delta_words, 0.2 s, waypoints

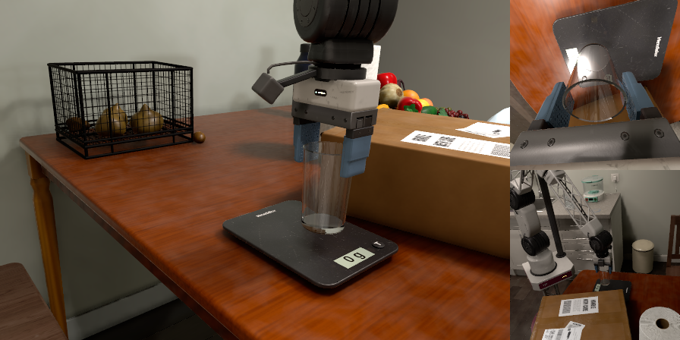R 102 155 520, 0 100 0, -65 0 76, 67. Camera 1052, 1 32 95, 100 -4 0

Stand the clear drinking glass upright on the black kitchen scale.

R left 22 down 2 away 41 tipaway 0 close 12
